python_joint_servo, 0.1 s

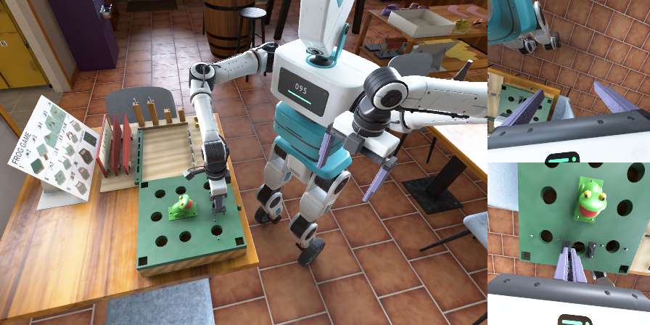R joints 93 7 -105 73 -83 76 92, 501 -3 134, 0 0 -100, -46 -89 0, 5. L joints -6 125 36 116 -47 96 -139, 319 304 418, 0 0 -100, 0 100 0, 128. Torso joints 387. Base. Camera 807 465 939, -46 -51 -73, -76 65 2
right.servo_j([1.615, 0.124, -1.835, 1.279, -1.450, 1.334, 1.610])
right.gripper.move(0.005)
left.servo_j([-0.109, 2.176, 0.620, 2.028, -0.823, 1.668, -2.418])
left.gripper.move(0.128)
torso.move(0.387)
base.move(0.000, 0.000, 0.000)

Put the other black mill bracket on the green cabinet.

right.servo_j([1.607, 0.122, -1.839, 1.273, -1.454, 1.328, 1.607])
right.gripper.move(0.000)
